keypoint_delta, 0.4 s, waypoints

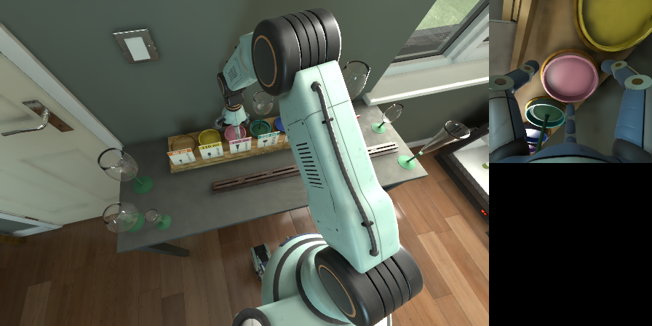R -40 676 507, 0 100 -1, -24 1 97, 105, tips 0 -61 147, 53 30 147, -52 30 147. Base. Head -14 62. Camera 717, 0 88 47, 100 0 0

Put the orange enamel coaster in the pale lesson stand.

R503347498501500495499500504t500500500i500500500m500500500 B500500500 E501500
